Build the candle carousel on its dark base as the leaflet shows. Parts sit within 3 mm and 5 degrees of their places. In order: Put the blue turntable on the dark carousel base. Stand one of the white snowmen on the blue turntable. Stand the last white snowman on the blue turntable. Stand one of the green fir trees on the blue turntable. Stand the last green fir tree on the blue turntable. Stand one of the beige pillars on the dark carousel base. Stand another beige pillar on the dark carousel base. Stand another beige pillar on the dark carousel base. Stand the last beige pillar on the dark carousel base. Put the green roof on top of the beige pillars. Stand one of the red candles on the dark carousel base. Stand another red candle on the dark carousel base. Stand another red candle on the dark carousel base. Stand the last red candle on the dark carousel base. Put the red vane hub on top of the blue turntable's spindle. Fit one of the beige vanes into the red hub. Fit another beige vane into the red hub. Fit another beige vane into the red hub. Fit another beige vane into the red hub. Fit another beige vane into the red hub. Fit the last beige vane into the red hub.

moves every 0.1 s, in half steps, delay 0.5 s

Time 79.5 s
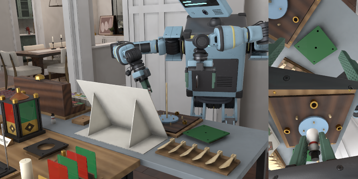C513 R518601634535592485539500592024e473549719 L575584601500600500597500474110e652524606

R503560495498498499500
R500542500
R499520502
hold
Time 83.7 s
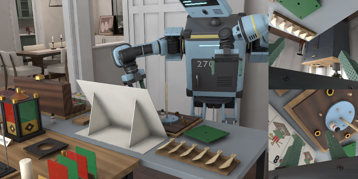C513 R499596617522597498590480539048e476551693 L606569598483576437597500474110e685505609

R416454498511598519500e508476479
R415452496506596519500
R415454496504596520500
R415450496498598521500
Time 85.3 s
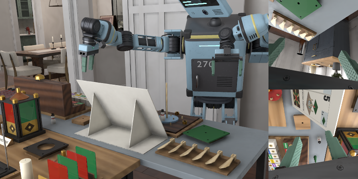C513 R439562615483598507461500408048e485532675 L606570598483576437597500474110e684504610

B499499501
B498496503
B497493506
B496490508
B495487510
B494484512
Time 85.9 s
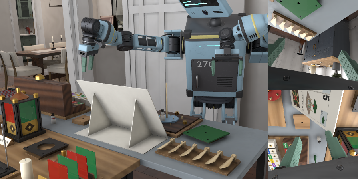C513 R439562615483598507461500408048e485532675 L606570598483576437597500474110e684504610

B493481515
B491479517
B490477518
B489474520
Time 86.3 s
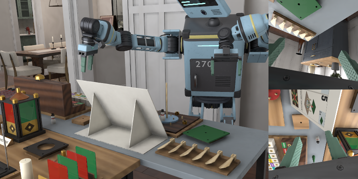C513 R438562613483598507464500407048e482532674 L605570600484576437597500476110e683504614

B489472522
B488470524
B487468526
B487466527
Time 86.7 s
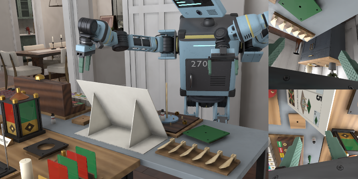C513 R436562610482598506468500405048e477532673 L602570605488576436598500481110e680504623

B486464528
B486463529
B485462530
B485461530
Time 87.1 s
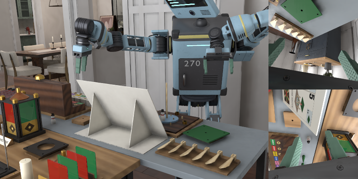C513 R432562605482598505475500403048e468532671 L599570613492576436599500488110e675504636

B485461531
B485460531
B484460531
B484460531
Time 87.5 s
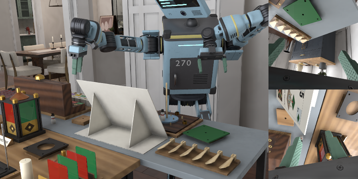C513 R428562599482598503484500401048e459532668 L594570621498576435600500497110e668504651

B484461531
B485461531
B485462531
B486463530
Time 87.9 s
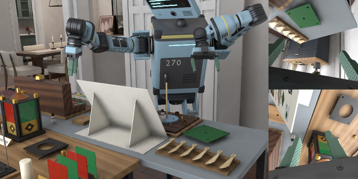C513 R424562592481598501493500400048e448532663 L587570630504576435600500506110e658504667

B486464528
B486465527
B487467526
B488469525
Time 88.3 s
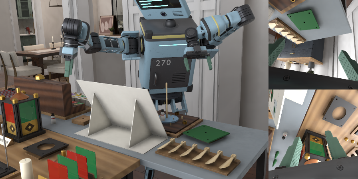C513 R422562585481598500503500400048e439532658 L580569638510576436599500516110e647504681

B488471523
B489473521
B490475519
B491477518
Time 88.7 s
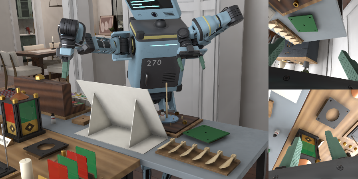C513 R420562578482598498511500401048e431532653 L573569644516576437597500524110e637504693

B492480516
B493483513
B494486511
B495489509
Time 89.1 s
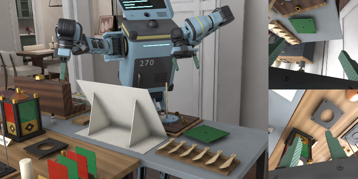C513 R419562574482598497517500401048e426532649 L568569648519576438595500530110e629504700

B497492507
B498495504
hold
hold
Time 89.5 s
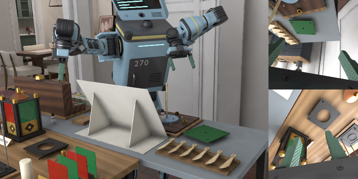C513 R418562570482598496521500402048e421532645 L564570651522576439594500534110e622504706

hold
hold
hold
R496508509502504501500 L511500505504500502500
